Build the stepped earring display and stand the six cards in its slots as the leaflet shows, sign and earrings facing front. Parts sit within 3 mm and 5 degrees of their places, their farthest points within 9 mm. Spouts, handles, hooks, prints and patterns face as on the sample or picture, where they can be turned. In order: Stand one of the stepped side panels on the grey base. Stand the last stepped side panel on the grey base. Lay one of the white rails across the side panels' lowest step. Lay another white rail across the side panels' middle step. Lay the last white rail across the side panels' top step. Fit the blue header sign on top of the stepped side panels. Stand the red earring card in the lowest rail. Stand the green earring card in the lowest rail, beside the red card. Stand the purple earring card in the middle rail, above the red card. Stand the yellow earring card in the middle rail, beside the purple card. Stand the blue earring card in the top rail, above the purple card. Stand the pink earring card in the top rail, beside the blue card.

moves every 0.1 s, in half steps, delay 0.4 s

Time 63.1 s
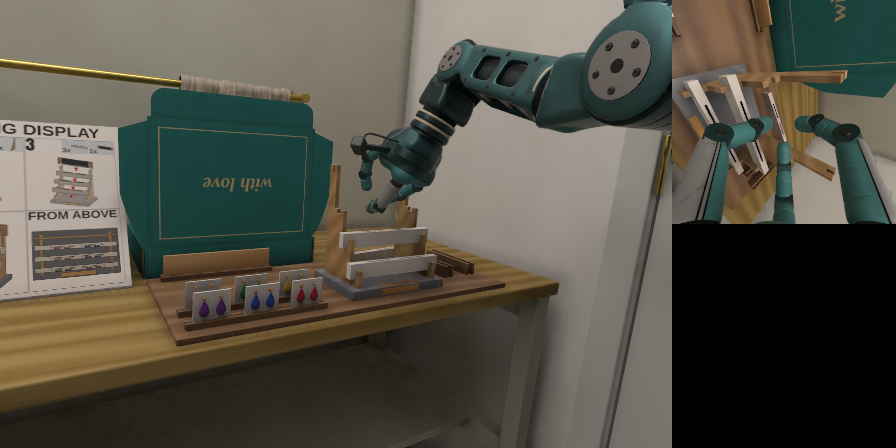C511 R521522434466561571528434570032t500476653i521512652m479512653e568482343

R502484517519484470500
R502484517513484467500
R503484519507484466500
R502484520503482465500
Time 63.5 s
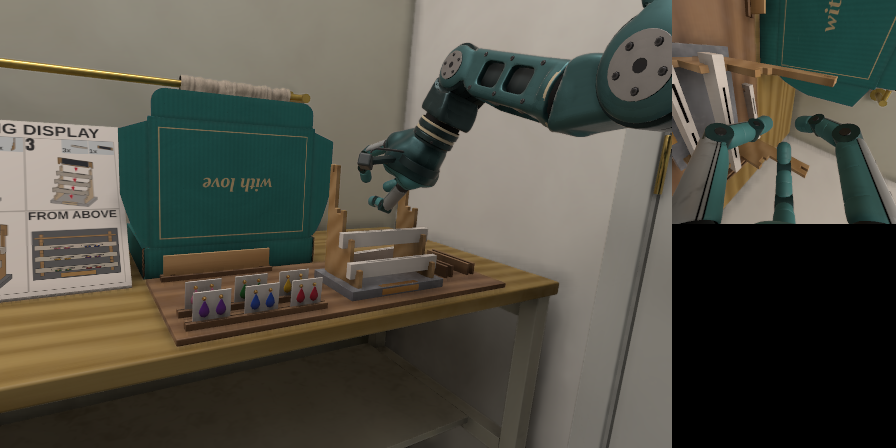C511 R522518437463548579512418556032t500476653i521512652m479512653e569483340

R502486520499482463500
R500486518496482463500
R501486516493482466500
R502486517492482467500
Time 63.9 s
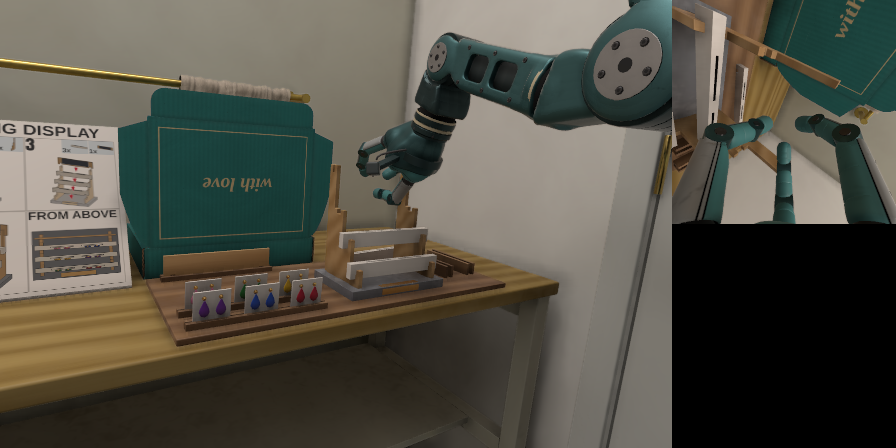C511 R522515440464548580490412547032t500476653i521512652m479512653e567482343

R502486517492482467500
R500488518492480467500
R499488517490478468500
R501488516488478468500
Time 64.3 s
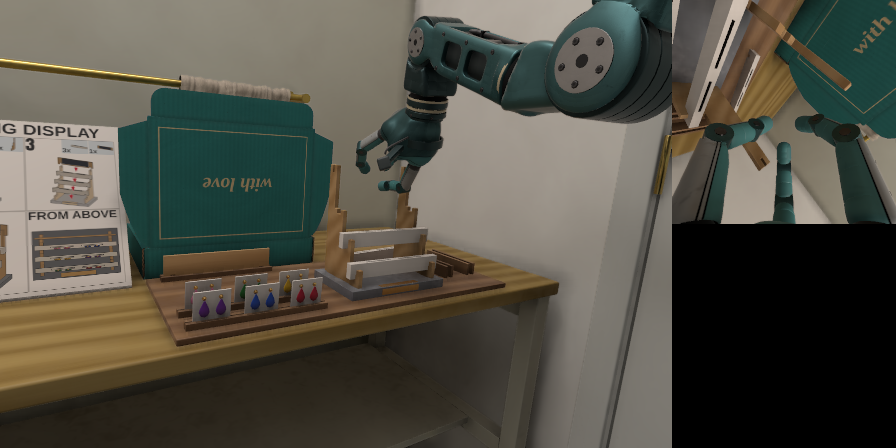C511 R523512444467559574458421544032t500476653i521512652m479512653e562480352

R502488517486478470500
R502488517486478472500
R502488517487476474500
R502490517487474474500
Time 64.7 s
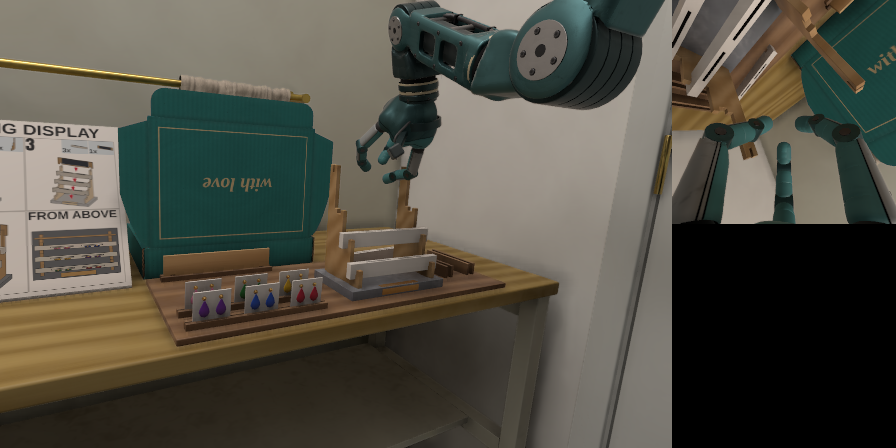C511 R523510448472570565435436541032t500476653i521512652m479512653e557477361

R500490518487472474500
R499488517486472475500
R499488517484472477500
R502490517486470478500
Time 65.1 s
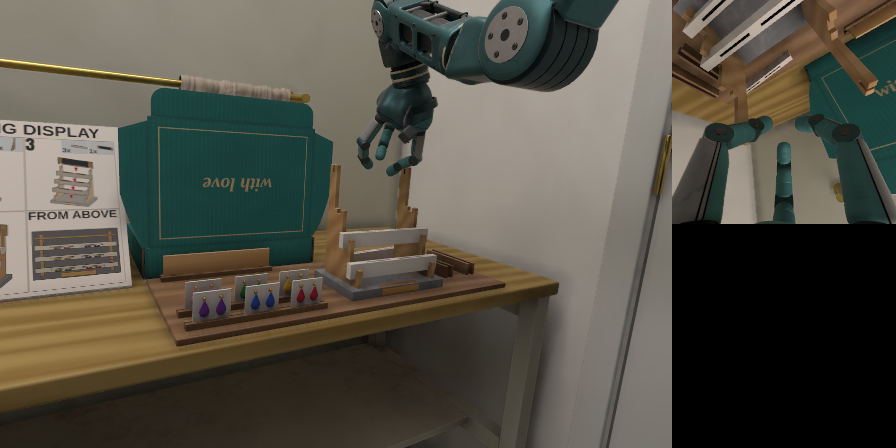C511 R524508451478581554417455534032t500476653i521512652m479512653e552472370

R503490519487470479500
R503490519487468479500
R500490518487468482500
R500490518487468482500
